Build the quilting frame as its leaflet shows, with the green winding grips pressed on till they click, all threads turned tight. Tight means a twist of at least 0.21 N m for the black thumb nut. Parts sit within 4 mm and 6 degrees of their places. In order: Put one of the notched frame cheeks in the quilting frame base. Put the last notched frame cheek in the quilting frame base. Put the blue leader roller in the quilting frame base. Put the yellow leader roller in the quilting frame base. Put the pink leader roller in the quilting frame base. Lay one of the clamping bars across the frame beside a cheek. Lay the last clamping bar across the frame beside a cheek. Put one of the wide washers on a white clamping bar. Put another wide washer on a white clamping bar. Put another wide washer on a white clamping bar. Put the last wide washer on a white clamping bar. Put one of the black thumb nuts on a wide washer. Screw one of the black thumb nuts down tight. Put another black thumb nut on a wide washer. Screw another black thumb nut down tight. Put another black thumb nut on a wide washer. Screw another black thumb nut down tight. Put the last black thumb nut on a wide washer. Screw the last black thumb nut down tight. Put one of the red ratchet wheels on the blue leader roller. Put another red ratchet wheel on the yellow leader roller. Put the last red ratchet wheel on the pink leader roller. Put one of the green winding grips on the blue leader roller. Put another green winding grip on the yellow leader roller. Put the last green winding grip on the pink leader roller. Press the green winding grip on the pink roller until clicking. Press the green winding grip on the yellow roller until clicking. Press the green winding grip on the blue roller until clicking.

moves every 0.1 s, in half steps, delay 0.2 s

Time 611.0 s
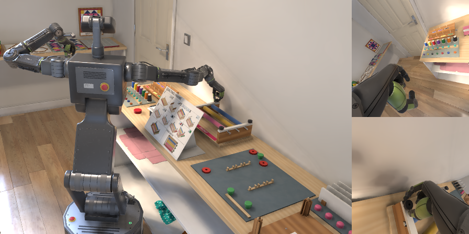C526 R584731802500600500596500472004t501533624i530558625m507545569r490542562l478541556e531671737 L339670802501600500471501404016t517474607i517431608m506456574r490460566l478461560e275658741

Rt508504499i494496498
Rt510504499i494497498
Rt511504499i493497498
Rt512505499i493496498
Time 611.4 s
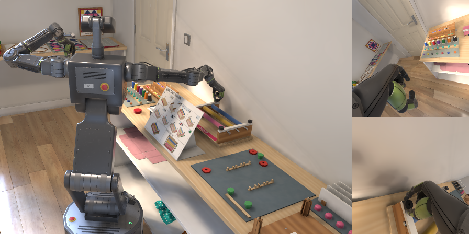C526 R584731802500600500596500472007t503531624i526560626m507545569r490542562l478541556e531671737 L339670802501600500471501404016t517474607i517431608m506456574r490460566l478461560e275658741

Rt512506498i493495498
Rt511507498i495494498
hold
Rt504500500i498501500
